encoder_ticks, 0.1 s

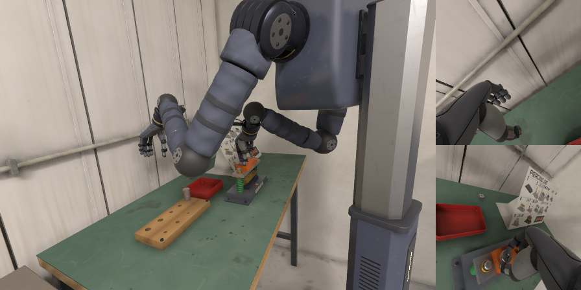R joints 8 -4 -65 112 -35 -115 74, 334 46 962, 0 0 -100, 90 -44 0, 12, tips 15 28 124, 15 65 126, 6 45 62, -10 42 56, -22 42 50. L joints 22 22 -11 105 6 -90 34, 570 301 1013, 0 0 -100, -92 -39 0, 59, tips 15 -10 125, 21 -84 126, 4 -84 126, -12 -84 122, -28 -86 110. Torso joints 845. Base. Camera -240 598 1206, 78 -59 -21, -62 -78 -8
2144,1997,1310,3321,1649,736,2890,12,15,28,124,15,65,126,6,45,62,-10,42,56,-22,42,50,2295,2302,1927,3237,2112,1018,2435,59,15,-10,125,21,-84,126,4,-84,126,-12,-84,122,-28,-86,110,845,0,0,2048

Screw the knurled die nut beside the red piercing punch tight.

2144,1998,1309,3322,1650,735,2889,10,15,28,124,15,65,126,6,45,62,-10,42,57,-22,42,50,2294,2302,1928,3239,2112,1018,2435,60,15,-10,125,21,-84,126,4,-85,126,-12,-85,122,-27,-86,110,845,0,0,2048
